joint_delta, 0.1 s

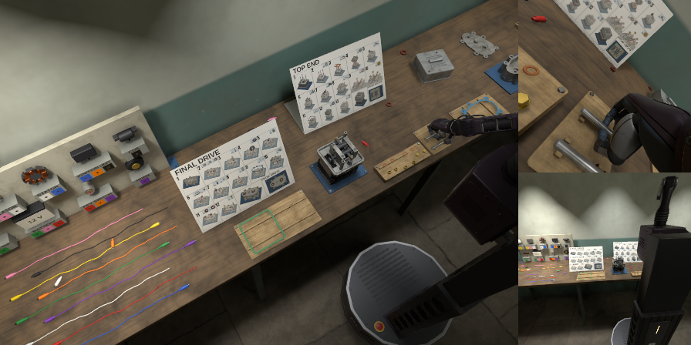R joints 28 64 -75 92 9 -30 75, 420 -328 15, 0 -3 -100, 100 -1 0, 0, tips 15 30 90, 16 47 91, 5 36 54, -8 33 49, -18 33 44. Torso joints 796. Base. Camera -44 699 1407, 44 -20 -88, -49 -87 -5

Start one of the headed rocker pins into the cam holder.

R537548498591558447467501t501505498i501493497m500501499r500501499l500501499 B500500500
